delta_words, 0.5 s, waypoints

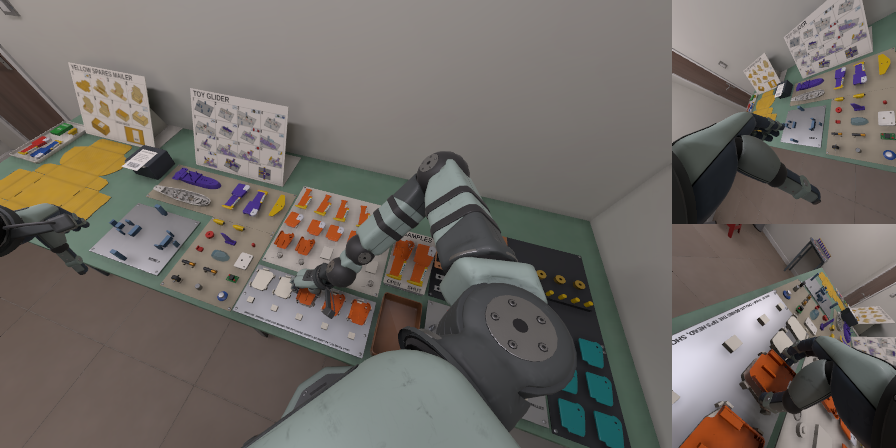R -82 712 264, 0 100 -1, -95 0 32, 47, tips 12 10 104, 20 70 105, 6 70 105, -9 36 46. L -425 360 213, 0 100 0, 52 0 -85, 81, tips 13 10 103, 18 -89 104, 3 -89 105, -11 -90 102. Base. Head -31 54. Camera 749, 0 81 58, 100 0 0

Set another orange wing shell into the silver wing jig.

R down 1 near 1 tipaway 0 close 15t501514498i499493499m500492499r500500500 L right 1
